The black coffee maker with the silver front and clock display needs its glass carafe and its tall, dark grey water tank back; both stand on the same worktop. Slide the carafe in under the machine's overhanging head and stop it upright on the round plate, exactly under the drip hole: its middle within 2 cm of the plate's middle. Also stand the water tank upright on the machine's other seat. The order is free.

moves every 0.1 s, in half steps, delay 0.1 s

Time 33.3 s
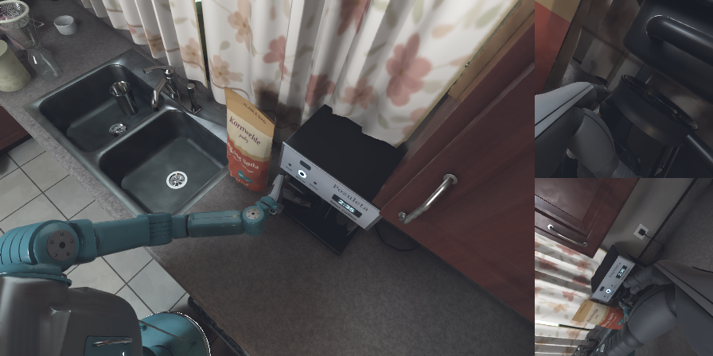C559 R512609227459500591582543537096t515488623i521606624m504606625e481652133 L545706366594525523522505403096t515527615i521380615m504379616e435697321

L466496477500490500500t501500500
L451496460500484500500
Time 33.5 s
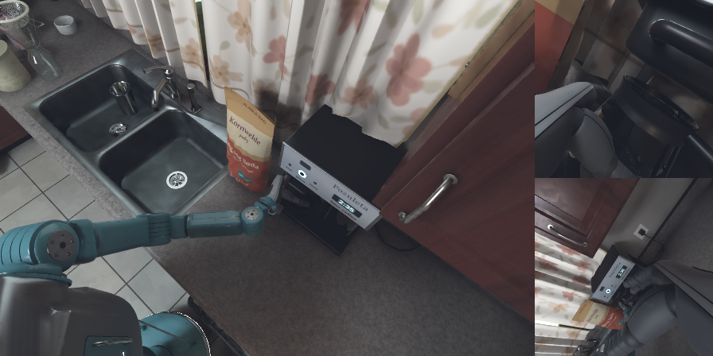C559 R512609228459500591582543537096t515488623i521606624m504606625e481652133 L543706365594525524523505403096t515526615i521380615m504379616e433698321

L442496447500478500500e471526464
L435494435500474500500e472526456
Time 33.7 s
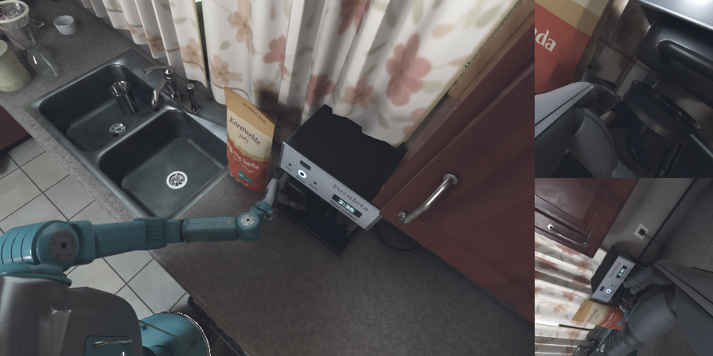C559 R512609227459500591582543537096t515488623i521606624m504606625e481652133 L538705361592525529529505404096t515526615i521380615m504379616e430701318

L432492429500474500500
L435486429500480500500
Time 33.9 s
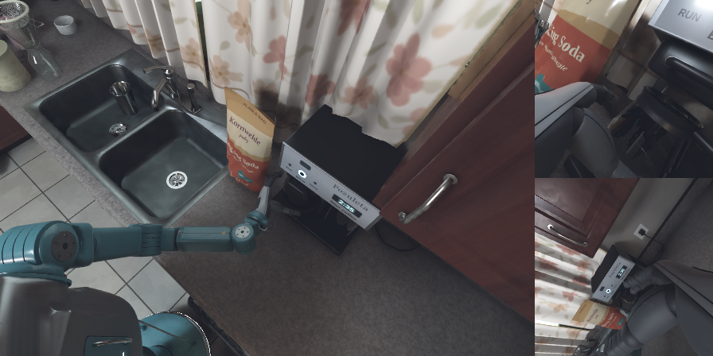C559 R512609227459500591582543537096t515488623i521606624m504606625e481652133 L531705355589525537537505407096t515526615i521380615m504379616e427704314

L443480436500486500500
L452478446501492499500
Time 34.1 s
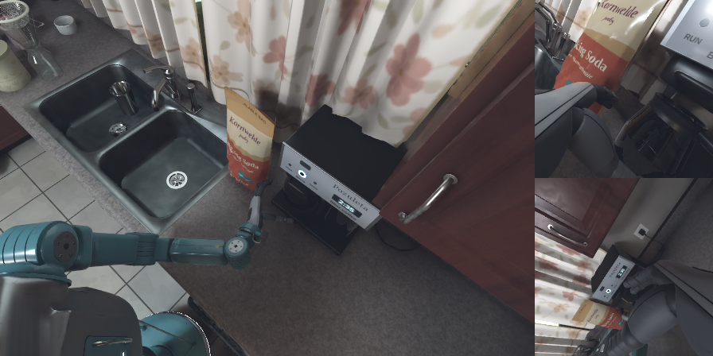C559 R512609227459500591582543537096t515488623i521606624m504606625e481652133 L524703348586525544544505411096t515526615i521380615m504379616e424706308

L462476454
L471478464e482506489
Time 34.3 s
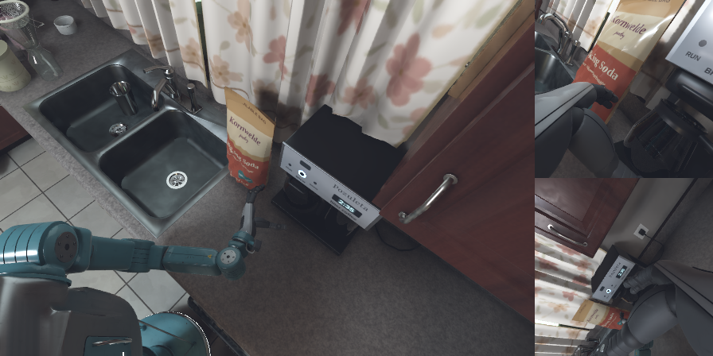C559 R512609227459500591582543537096t515488623i521606624m504606625e481652133 L519701342585525547547505412096t515526615i521380615m504379616e421708304

L479484473e491502505
L488492487e495500510
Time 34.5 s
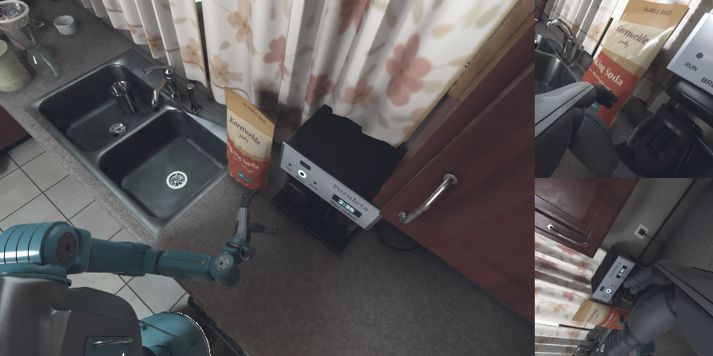C559 R512609227459500591582543537096t515488623i521606624m504606625e481652133 L515698338585525547547505412096t515526615i521380615m504379616e419709303

Le500498506
hold
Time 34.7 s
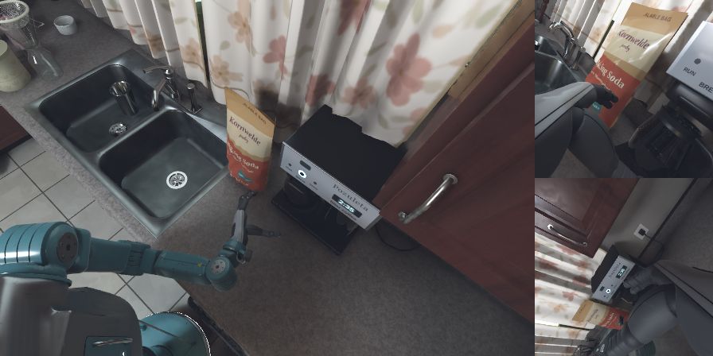C559 R512609227459500591582543537096t515488623i521606624m504606625e481652133 L514697336585525547548505412096t515526615i521380615m504379616e418709304

hold
hold
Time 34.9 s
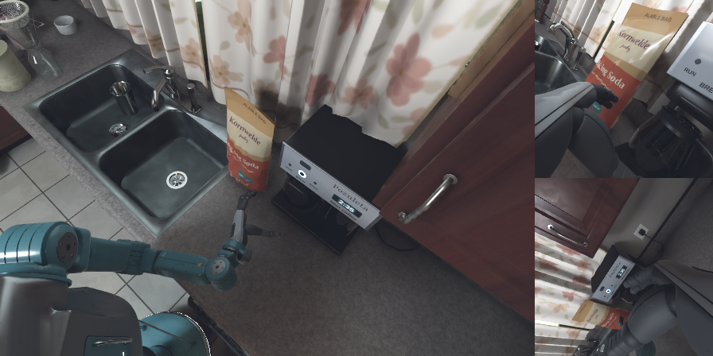C559 R512609227459500591582543537096t515488623i521606624m504606625e481652133 L514697336585525547548505412096t515526615i521380615m504379616e418708304

hold
hold
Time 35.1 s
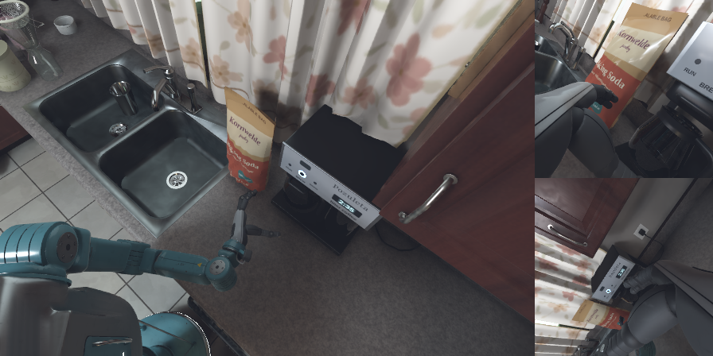C559 R512609227459500591582543537096t515488623i521606624m504606625e481652133 L514697336585525547548505412096t515526615i521380615m504379616e418708304

hold
hold
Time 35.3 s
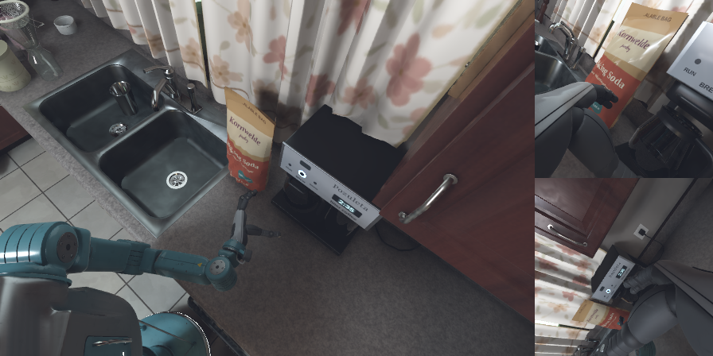C559 R512609227459500591582543537096t515488623i521606624m504606625e481652133 L514697336585525547548505412096t515526615i521380615m504379616e418708304

hold
hold
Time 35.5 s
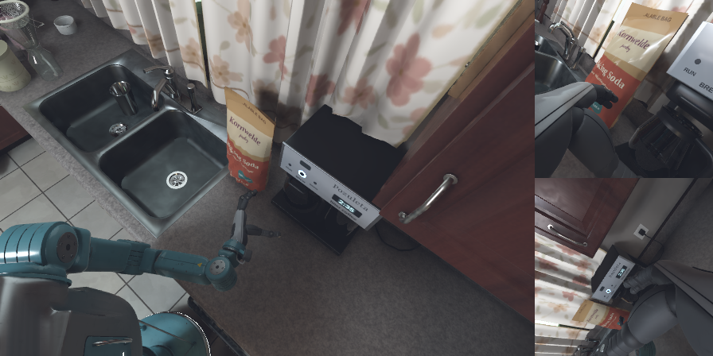C559 R512609227459500591582543537096t515488623i521606624m504606625e481652133 L514697336585525547548505412096t515526615i521380615m504379616e418708304

done
